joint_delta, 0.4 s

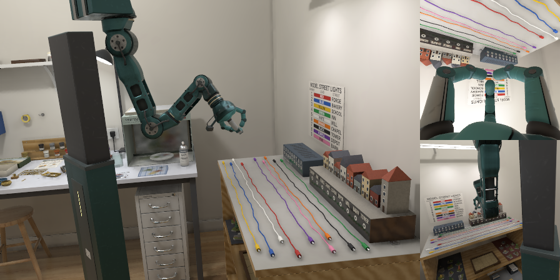R joints 42 9 125 -19 -100 -89, 417 -283 275, 66 -12 -74, 51 79 33, 14, tips 0 -15 136, 13 8 136, -13 8 136. Torso joints 829. Base. Camera -560 -1257 572, 62 75 -24, 76 -65 -7

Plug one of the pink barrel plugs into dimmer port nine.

R500499503500499500501t500500500i500500500m500500500 B543505637
